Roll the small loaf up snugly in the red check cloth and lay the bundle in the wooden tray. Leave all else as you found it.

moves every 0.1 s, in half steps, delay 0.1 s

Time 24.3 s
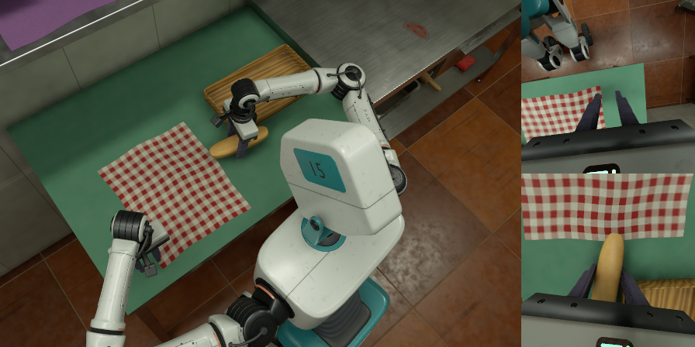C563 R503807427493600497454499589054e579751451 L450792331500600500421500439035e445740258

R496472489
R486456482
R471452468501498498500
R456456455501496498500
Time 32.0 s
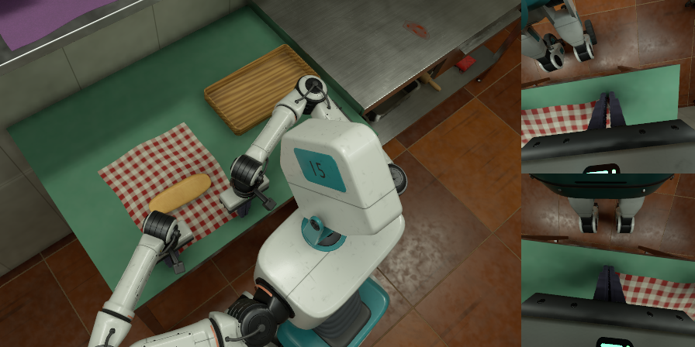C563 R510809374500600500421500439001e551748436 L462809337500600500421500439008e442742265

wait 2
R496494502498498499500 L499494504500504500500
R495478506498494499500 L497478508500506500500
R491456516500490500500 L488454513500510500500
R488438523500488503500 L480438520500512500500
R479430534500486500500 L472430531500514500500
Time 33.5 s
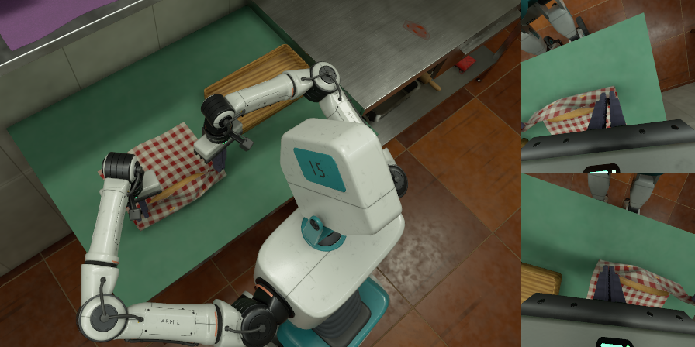C563 R491787400501600499432500426001e555735436 L442786363501600499411500454008e441731289

R471564538 L468566539
R480564523 L481566526
R489558512 L489558514
R496542505 L496544505
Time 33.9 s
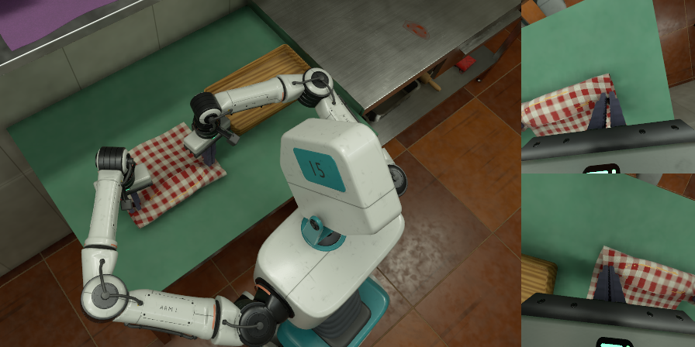C563 R484799409501600499432500426001e553742437 L435799372501600499411500454008e439736297

R501530498 L500532497e498506496
R503516500 L499518494
hold
hold
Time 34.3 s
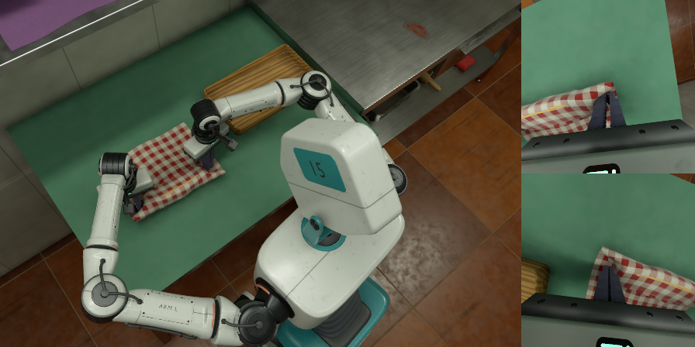C563 R483806410499600499432499426001e553745438 L435806373500600501411501454008e439738297

R504504498
R500500500500500500500 L500500500500500500500
hold
hold
hold
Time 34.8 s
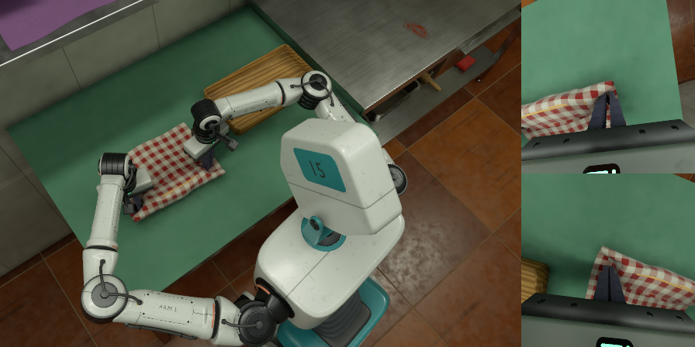C563 R483806410499600499432499426001e553745438 L435805373501600502411501454008e439738297

R500500500500500500500 L500500500500500500500
hold
hold
hold
R500500500500500500520 L500500497500500500514
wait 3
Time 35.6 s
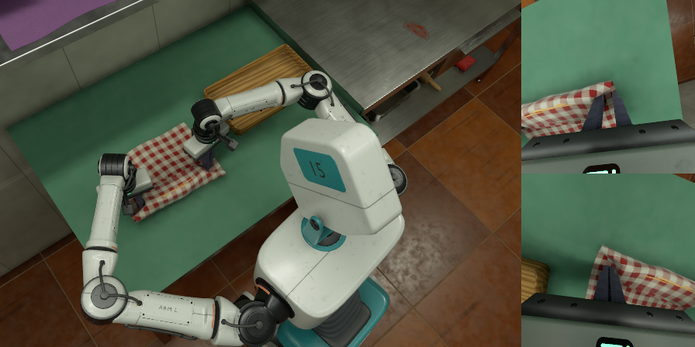C563 R483805410498600499432498427003e554745438 L435805373501600502411502454022e439738297

hold
L500500503
hold
R500498500 L500498500497500500500
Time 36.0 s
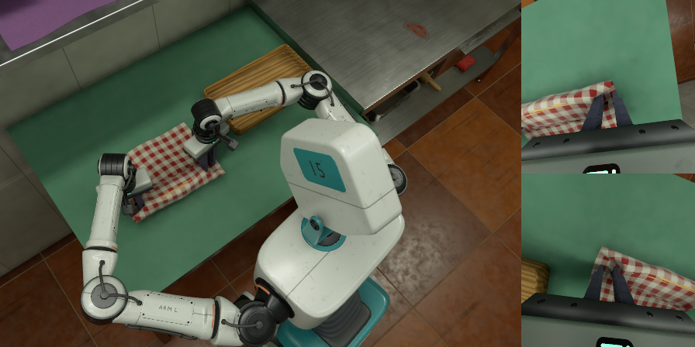C563 R483806410499600499432499426021e554745438 L434805373501600502411502454022e439738297

R503492502500500497504 L496492495496500502503
R502482511502500497500 L487482500
R493472522504502501507 L479472512503498502507
R480468540508504506500 L467470530508496506500
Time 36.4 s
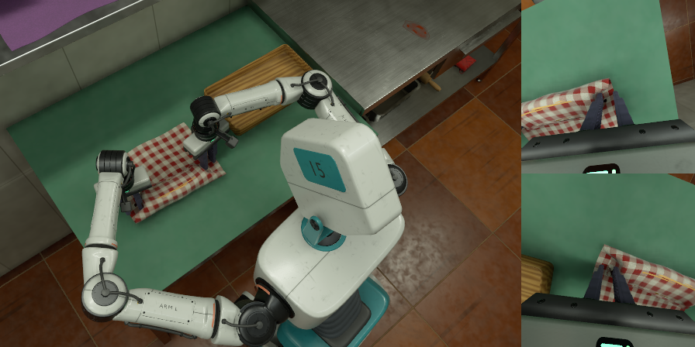C563 R483802413499600501432500427028e553743437 L432802374499600501411500454029e439737298

R468470559512506511504 L454470548513494510503
R454478575516508515500 L442478567519490512500
R441488588523512520503 L433490582525488516503
R435496594524514521500 L428496589528488519500
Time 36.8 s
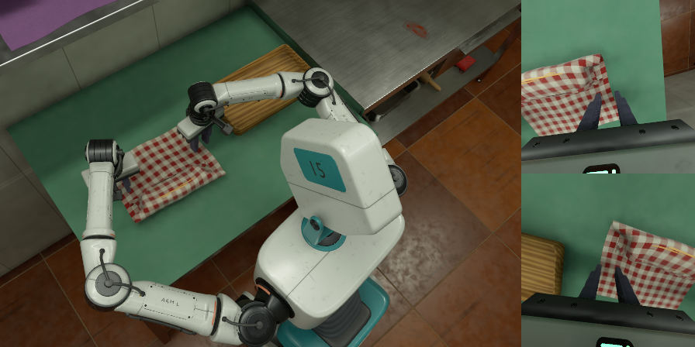C563 R475797426491599510428501430035e553741437 L422797385492599512414499449035e440736303

R435496594526512522500 L430496590528486519500e506504535
R442496584523512520500 L437496580525488516500
R452498567520510517500 L449498564521490516500
R466500545513506512500 L465500544514494511500
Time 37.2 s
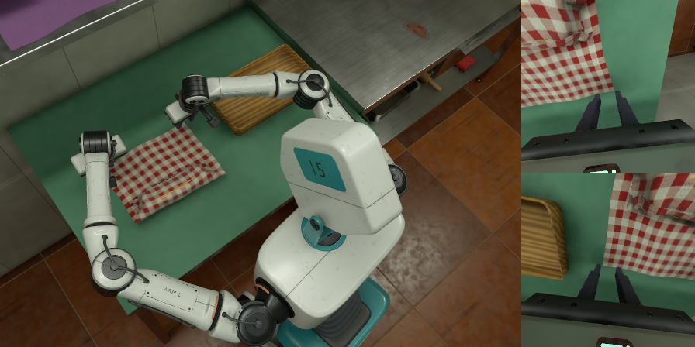C563 R462796444479594528422501438035e551740435 L408796403479594528419499441035e442738311

R481500526507502508500 L480498523508496506500
R492500511505502504500 L491498508505498504500
R498500503 L498500503
hold
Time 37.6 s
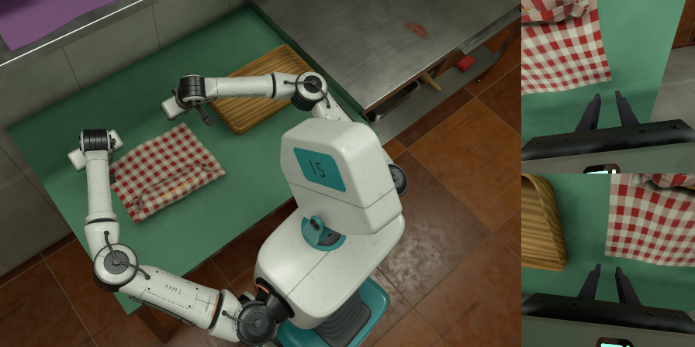C563 R458796449476591534420501440035e549741434 L404796408474591533421499439035e442739313

hold
R500502500 L500502500
R500510497 L501510498
R501520496 L505520496
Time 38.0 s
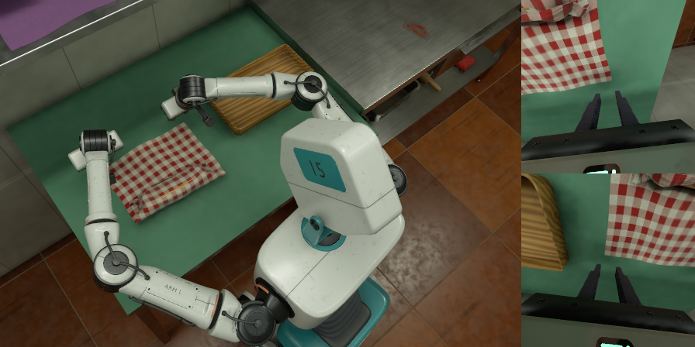C563 R458796449475591534420501440035e549741434 L404796408474591533421499439035e442739313

R501534496499498502500 L506534495
R501542496 L506542495501500498500
R501540496 L505540496
R501532496502500501500 L504534498
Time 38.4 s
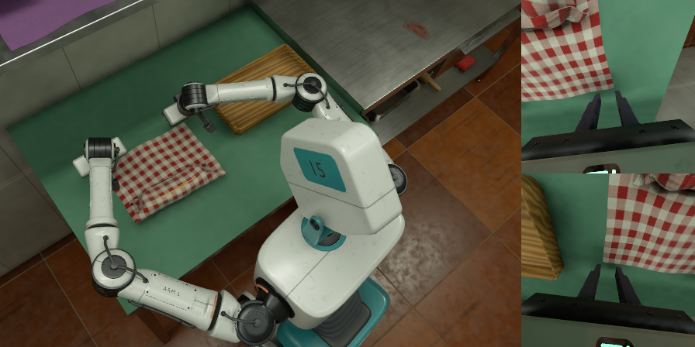C563 R459805448475591533421500439035e550745435 L406805407474591533421500439035e440743311

R501522498 L501522498
R500514500 L501514498
hold
hold
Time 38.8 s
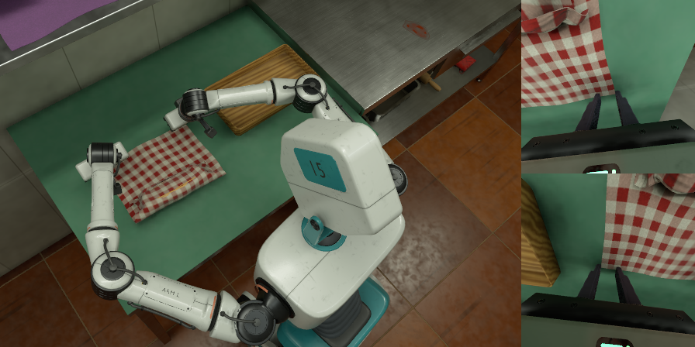C563 R459808448474590534421500439035e550746436 L406808406474591534421500439035e440744311

R500506500 L500506500
L500508500
R500506500498500499490 L500510500500502500490
R498506499498500499490 L502512501500502500490
R497508498498500499490 L503512502498500499490
R495508496500500500490 L505512504
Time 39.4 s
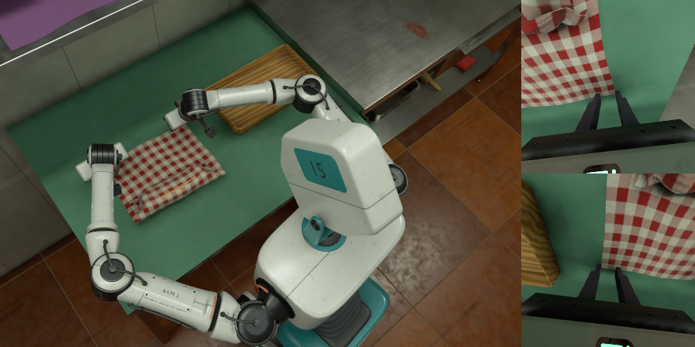C563 R459808448474590534421500439026e550746436 L406808406474590534420500439035e440744310

R492508497500500500490 L505512504498500499490
R489508494498500499490 L506512505498500499490
R490508493498500499492 L508512506498500499491
R489510492500498500493 L510514507498500499492
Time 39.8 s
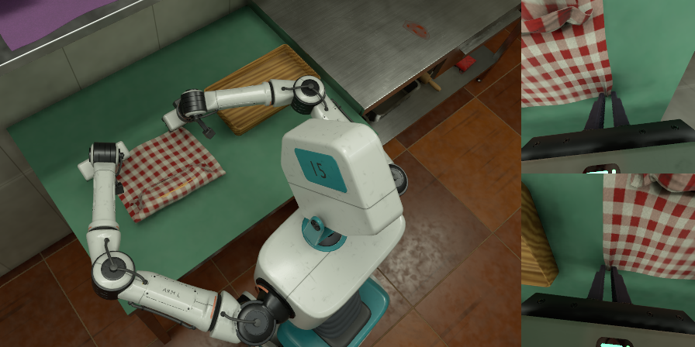C563 R457808447474590534420500439008e549747435 L407808407474590534420500439008e440744311

R489510492 L510514507
R489510492 L510512507498502499495
R490510493 L511514508
hold
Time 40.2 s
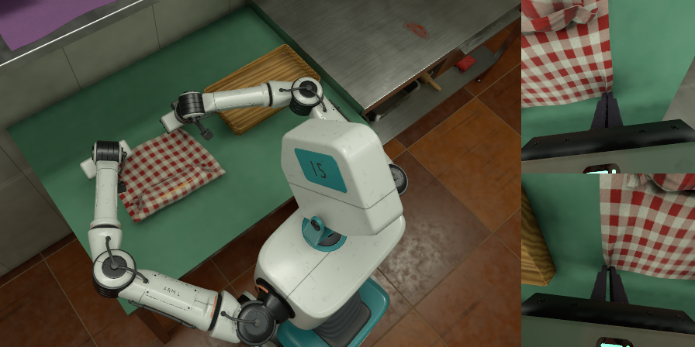C563 R456808446474590535421501439007e548747434 L408808408473590534421500439002e440744312

hold
R494510495
hold
R496506495497500500500 L508512503500500497500
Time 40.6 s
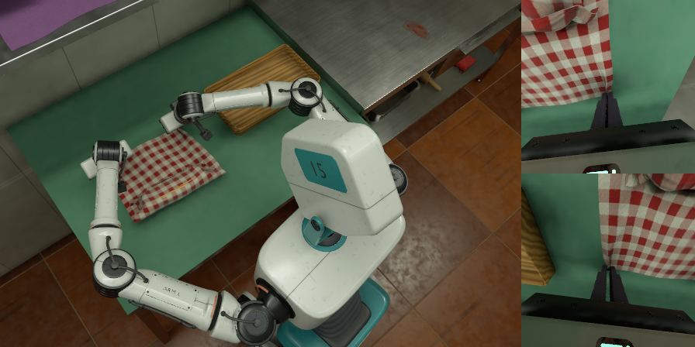C563 R456808446474590535421501439007e547747433 L408808408473590534421499439002e441744312

R499496494496502502500 L509502502501498496500
R504480491496506502500 L508486496501494496500
R514450488495512504500 L507458488502488494500
R522428481494516505500 L507432480503484492500
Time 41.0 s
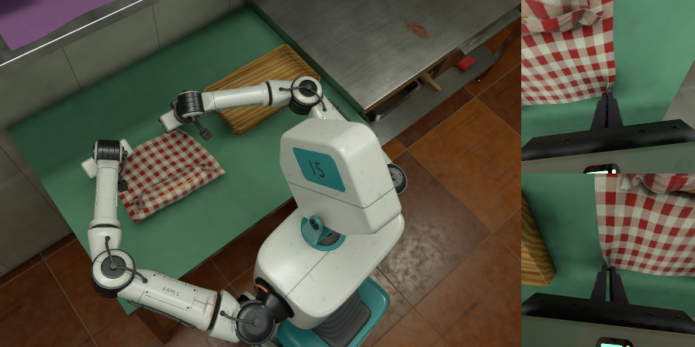C563 R457805445474591534419499442007e548746434 L409806408474591533423501437002e440743311

R528418473494520505500 L516420469503482490500
R535416464492520504500 L523422460500480490500
R542418451489518502500 L532424451500482490500
R549424442488514499500 L540430443497486490500
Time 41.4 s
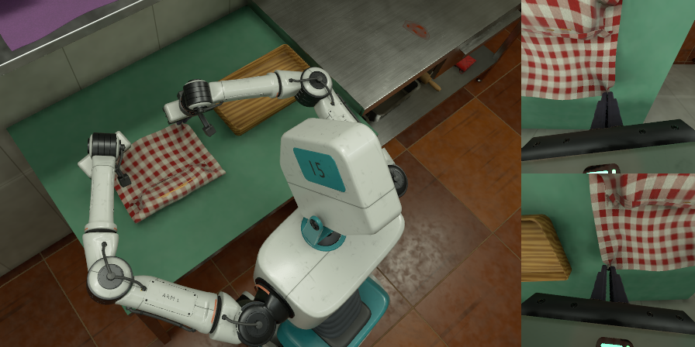C563 R463787438475591532411492454007e551737434 L413789400476592532433507427002e441736306

R554438431490508497500 L546442435494490491500
R558452426491504496500 L553454430492494491500
R562470421490502493500 L556472425492498491500e504480448
R564488415492502491500 L559488422490500493500
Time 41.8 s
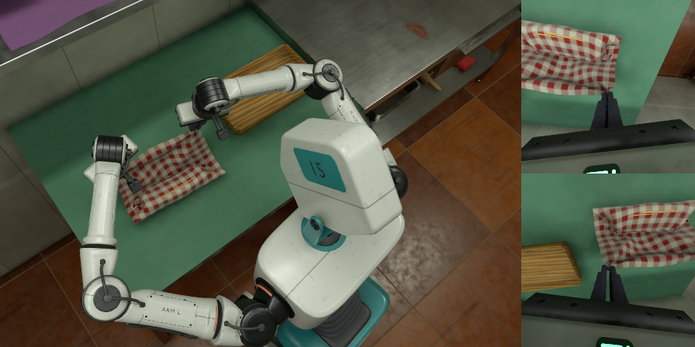C563 R475774423479594527409490460007e556729434 L424777386479594527438509422002e441730296

R564512415492500491500 L559512422489500492500
R561532418489500492500 L556532425489500492500
R557556428489500492500 L550550433489500492500
R548570436492500491500 L543562442490500493500
